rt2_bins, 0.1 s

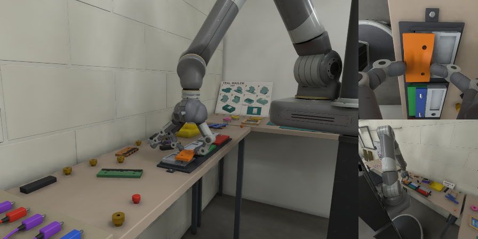R 344 352 846, 2 0 -100, 98 19 2, 39, tips 0 -32 158, 30 121 159, 0 30 160, -30 119 162. Base. Camera -129 963 1085, 64 -75 -17, -76 -65 1

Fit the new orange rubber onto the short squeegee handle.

0 128 128 126 128 128 128 195 128 128 128 128 128 128 128 128 128 128 128 128 128 128 128
